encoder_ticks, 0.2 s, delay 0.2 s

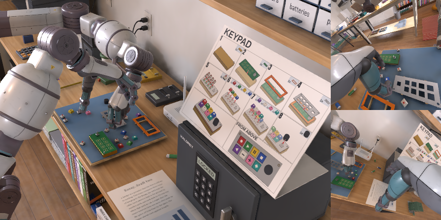R joints 12 78 68 122 88 -98 21, 498 -546 340, 0 0 -100, 100 0 0, 119, tips 21 -14 152, 30 130 154, 6 130 155. L joints 126 0 -92 77 124 -72 -62, 601 -307 77, -4 5 -100, 71 71 0, 37, tips 23 -19 141, 23 -97 144, 8 -54 93. Torso joints 277. Camera 243 -1536 1018, 34 75 -57, 92 -40 1
2184,2934,2825,3431,3054,928,2281,119,21,-14,152,30,130,154,6,130,155,3476,2043,999,2925,3456,1230,1337,37,23,-19,141,23,-97,144,8,-54,93,277

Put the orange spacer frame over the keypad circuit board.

2184,2934,2825,3431,3054,928,2281,119,21,-14,152,30,130,154,6,130,155,3547,2123,914,3062,3327,1511,1769,37,23,-19,141,23,-97,144,8,-55,92,277
